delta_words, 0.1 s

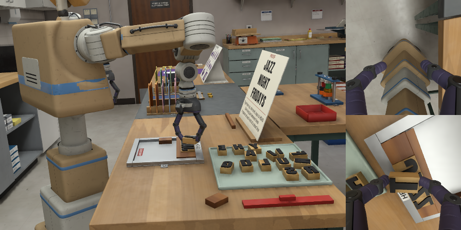R 38 399 1238, 1 100 0, -88 0 47, 46, tips 0 -30 146, 0 32 146. L -340 350 1742, 0 100 1, 99 0 -14, 56, tips 0 37 146, 0 -36 147. Base. Camera 467, -1 25 97, 100 6 0

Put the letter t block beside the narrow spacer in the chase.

R left 41 down 2 away 50 ccw 14 close 14t500511498i500483496 L right 0 tipaway 0 open 1t500500500i500500500 B500500500
